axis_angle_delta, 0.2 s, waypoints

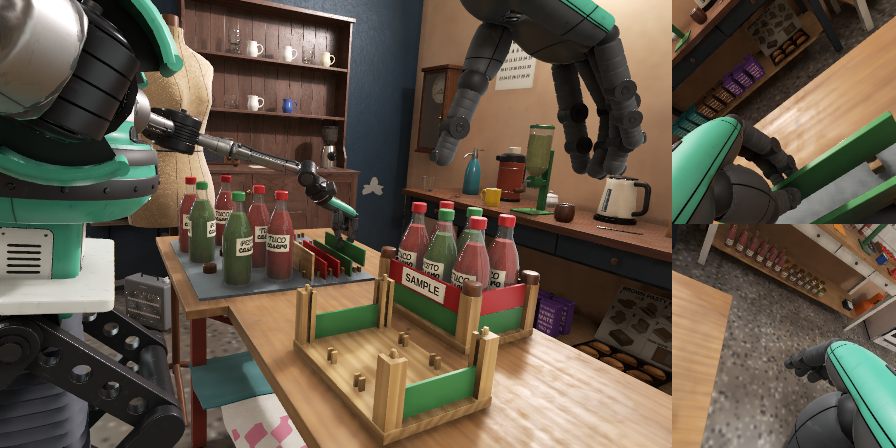R 355 -423 359, -1 1 -100, 94 -35 -1, 96, tips 15 -12 123, 21 106 124, 4 106 125, -13 107 122, -28 104 102. L 637 369 69, 5 1 -100, -100 -2 -5, 1, tips 15 -39 125, 24 -56 126, 6 -56 126, -10 -40 61, -21 -40 55. Base. Camera 78 -663 368, 45 87 -21, 89 -45 6

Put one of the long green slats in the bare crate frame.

right position: 0.0 0.0 0.0; thumb: 0.0 0.0 0.0; index: 0.0 0.0 0.0; middle: 0.0 0.0 0.0; ring: 0.0 0.0 0.0
left position: -1.8 -2.2 3.3; rotation: 0.06 0.99 -0.14 0.1; gripper: 0.0; thumb: 0.1 -1.2 -0.4; index: -0.1 0.6 -0.2; middle: 0.0 0.7 -0.3; ring: 0.0 0.0 -0.3; little: 0.0 0.0 -0.2
base: 0.0 0.0 0.0
